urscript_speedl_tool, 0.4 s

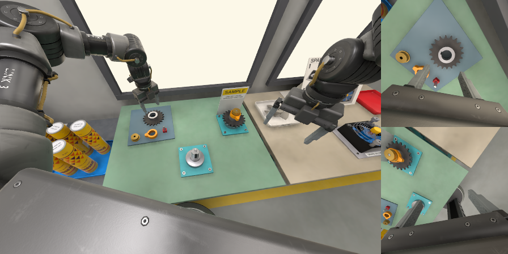R 297 330 238, 0 100 0, 79 0 -61, 110. L -208 494 508, 0 100 0, 70 0 71, 70. Camera 1436, 0 80 60, 100 0 0

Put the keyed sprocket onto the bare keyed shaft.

speedl(in_tool([0.000, 0.000, 0.000, 0.00, 0.00, 0.00]), a=5) # right
rq_move(0) # right
speedl(in_tool([0.017, 0.001, 0.012, 0.01, -0.01, 1.84]), a=5) # left
rq_move(92) # left
